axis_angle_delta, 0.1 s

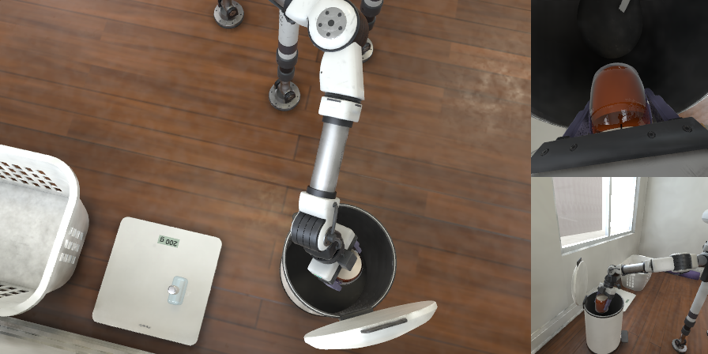R 313 697 332, -21 39 -89, -88 -47 0, 83. Camera 496 689 1445, -12 -22 -97, -85 53 -1

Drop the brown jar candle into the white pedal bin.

position: 0.0 -0.1 -2.0; rotation: 0.71 -0.24 -0.66 0.1; gripper: 7.3
